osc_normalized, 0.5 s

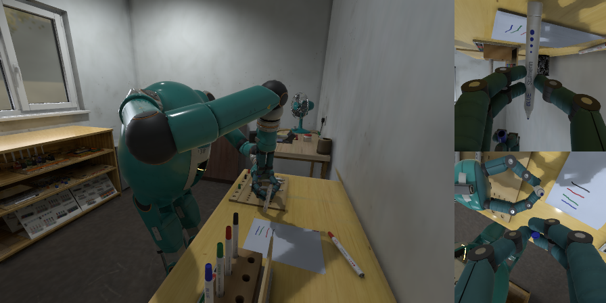R 411 -170 198, -13 30 -94, 41 -85 -33, 0, tips 0 -7 146, 12 6 146, -12 11 147. L 433 -124 88, 32 -87 -36, 94 35 -1, 7, tips 0 12 145, 12 -12 147, -12 -12 147. Base. Camera 501 -767 428, -30 91 -28, 95 32 1

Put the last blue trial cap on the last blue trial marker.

[0.206, -0.001, -0.075, 0.037, 0.030, -0.117, 1.00, 0.000, 0.000, 0.000, 0.000, 0.000, 0.000, 0.000, 0.000, 0.000, -0.002, -0.028, -0.049, -0.014, -0.007, -0.004, 1.00, 0.000, 0.000, 0.000, 0.000, 0.000, 0.000, 0.000, 0.000, 0.000, 0.000, 0.000, 0.000]
